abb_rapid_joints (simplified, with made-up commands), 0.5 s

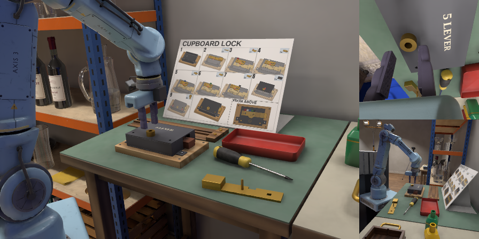R joints -25 7 -9 121 -15 61 61, 410 110 97, 0 0 -100, 88 48 0, 33. Torso joints 385. Base. Camera 124 -684 375, 40 86 -32, 90 -44 -7
MoveAbsJ [-25.4,6.7,-8.7,120.7,-15.4,61.4,60.8], v10, fine, tool0;
g_MoveTo 32.7;
Set_torso [385.0];
Set_base [0.0,0.0,0.0];

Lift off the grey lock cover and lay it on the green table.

MoveAbsJ [-25.1,8.6,-8.7,123.5,-13.3,55.9,61.8], v60, fine, tool0;
Set_base [0.1,0.0,0.0];
